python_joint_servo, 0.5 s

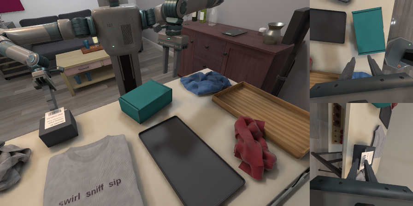R joints 110 81 -123 131 -146 40 -26, 606 -377 81, 79 20 -57, 56 14 82, 22. L joints 112 38 -104 99 -73 80 -1, 626 170 160, 7 -12 -99, -86 -50 0, 48. Torso joints 577. Base. Camera 1243 -39 504, -77 15 -62, 25 96 -7
right.servo_j([1.918, 1.419, -2.153, 2.295, -2.548, 0.690, -0.453])
right.gripper.move(0.022)
left.servo_j([1.962, 0.655, -1.808, 1.732, -1.266, 1.390, -0.009])
left.gripper.move(0.048)
torso.move(0.577)
base.move(0.000, 0.000, 0.000)

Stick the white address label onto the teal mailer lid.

right.servo_j([1.931, 1.385, -2.133, 2.268, -2.500, 0.698, -0.467])
